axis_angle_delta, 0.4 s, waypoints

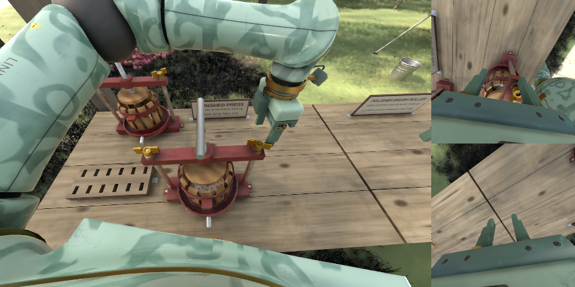R 420 -476 1124, 0 0 -100, 8 100 0, 36. L 397 -77 1102, 0 0 -100, -96 -27 0, 68. Base. Head 9 54. Camera 129 10 1394, 58 9 -81, 15 -99 0

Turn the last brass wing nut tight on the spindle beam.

right position: 0.0 0.0 0.0
left position: -3.5 2.6 -0.1; rotation: -0.95 -0.07 0.31 0.2; gripper: 6.8
head: -0.1 0.0
